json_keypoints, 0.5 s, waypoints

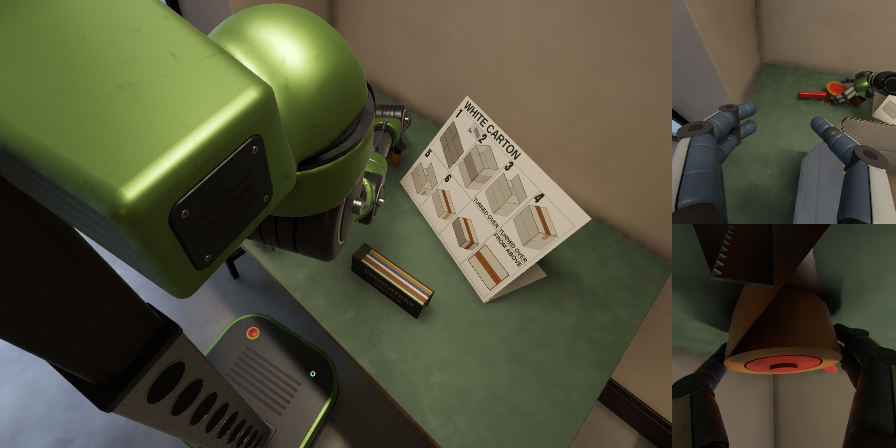R 777 8 37, 30 54 -79, -87 49 0, 104, tips 0 -63 145, 12 58 147, -12 58 147. L 462 320 314, 86 -12 -50, -13 -99 0, 60, tips 0 39 146, 12 -38 147, -12 -38 147. Base. Camera -103 -385 855, 49 31 -81, 54 -84 0
{"right": {"points": [740.6, -56.2, 131.1, 830.7, -21.9, 36.7, 722.9, 38.4, 36.5], "thumb": [0.0, -62.5, 145.4], "index": [11.5, 58.1, 146.6], "middle": [-11.5, 58.0, 146.6]}, "left": {"points": [359.0, 333.7, 373.6, 456.6, 280.5, 313.5, 467.2, 359.3, 313.5], "thumb": [0.0, 38.8, 145.6], "index": [11.5, -37.7, 147.0], "middle": [-11.5, -37.9, 146.8]}, "base": [0.0, 0.0, 0.000]}

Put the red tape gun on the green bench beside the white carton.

{"right": {"points": [740.9, -56.8, 163.6, 822.7, -17.9, 69.1, 731.3, 33.3, 69.1], "thumb": [0.0, -31.5, 145.4], "index": [11.5, 35.4, 147.8], "middle": [-11.5, 37.1, 148.0]}, "left": {"points": [359.4, 333.8, 373.2, 457.0, 280.5, 313.0, 467.6, 359.5, 313.1], "thumb": [0.0, 39.1, 145.7], "index": [11.5, -38.0, 147.0], "middle": [-11.5, -37.6, 146.8]}, "base": [0.1, 0.0, 0.000]}
